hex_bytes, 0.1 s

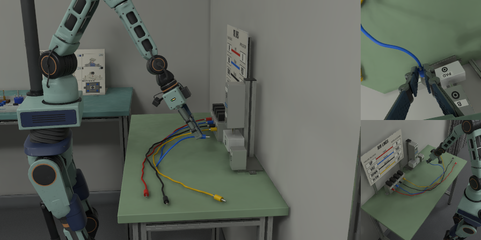R 55 487 1448, 50 86 -8, 15 1 99, 14. Base. Camera 1469, 0 29 96, 100 1 0

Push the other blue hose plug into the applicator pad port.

8118C88867B47FA76DFFF800800800
